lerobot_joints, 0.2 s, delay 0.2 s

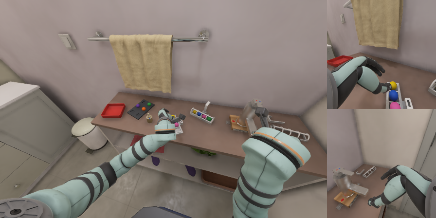R joints 36 -4 -12 139 16 -165 155, 458 -235 186, 71 0 -71, -1 -100 -1, 40, tips 12 3 105, 13 75 105, 5 36 62. L joints 36 18 -32 114 10 -109 142, 573 125 76, 66 -28 -69, -52 -84 -16, 31, tips 13 -18 104, 18 -61 105, 3 -61 106. Torso joints 181. Base. Camera 186 24 521, 67 23 -70, 27 -96 -6
{"right_j1.pos": 35.9, "right_j2.pos": -4.1, "right_j3.pos": -11.9, "right_j4.pos": 138.7, "right_j5.pos": 16.4, "right_j6.pos": -165.1, "right_j7.pos": 155.4, "right_grip.pos": 49, "right_thumb_x.pos": 12.2, "right_thumb_y.pos": 3.3, "right_thumb_z.pos": 104.8, "right_index_x.pos": 12.7, "right_index_y.pos": 75.0, "right_index_z.pos": 105.2, "right_middle_x.pos": 5.4, "right_middle_y.pos": 36.5, "right_middle_z.pos": 62.2, "left_j1.pos": 36.0, "left_j2.pos": 18.4, "left_j3.pos": -31.6, "left_j4.pos": 114.0, "left_j5.pos": 9.6, "left_j6.pos": -108.9, "left_j7.pos": 142.3, "left_grip.pos": 38, "left_thumb_x.pos": 12.5, "left_thumb_y.pos": -17.6, "left_thumb_z.pos": 104.1, "left_index_x.pos": 17.9, "left_index_y.pos": -60.7, "left_index_z.pos": 104.9, "left_middle_x.pos": 3.2, "left_middle_y.pos": -61.3, "left_middle_z.pos": 105.6, "t1.pos": 180.9, "forward.pos": 0.0, "left.pos": 0.0, "turn_left.pos": 0.0}

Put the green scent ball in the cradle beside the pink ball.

{"right_j1.pos": 35.9, "right_j2.pos": -4.1, "right_j3.pos": -11.9, "right_j4.pos": 138.7, "right_j5.pos": 16.3, "right_j6.pos": -165.1, "right_j7.pos": 155.4, "right_grip.pos": 50, "right_thumb_x.pos": 12.2, "right_thumb_y.pos": 2.9, "right_thumb_z.pos": 104.4, "right_index_x.pos": 12.7, "right_index_y.pos": 75.1, "right_index_z.pos": 105.2, "right_middle_x.pos": 5.4, "right_middle_y.pos": 36.5, "right_middle_z.pos": 62.3, "left_j1.pos": 35.0, "left_j2.pos": 35.5, "left_j3.pos": -25.4, "left_j4.pos": 113.3, "left_j5.pos": 19.0, "left_j6.pos": -89.9, "left_j7.pos": 134.8, "left_grip.pos": 39, "left_thumb_x.pos": 12.4, "left_thumb_y.pos": -17.8, "left_thumb_z.pos": 104.1, "left_index_x.pos": 17.9, "left_index_y.pos": -60.8, "left_index_z.pos": 104.9, "left_middle_x.pos": 3.2, "left_middle_y.pos": -61.4, "left_middle_z.pos": 105.5, "t1.pos": 180.8, "forward.pos": 0.0, "left.pos": 0.1, "turn_left.pos": 0.0}
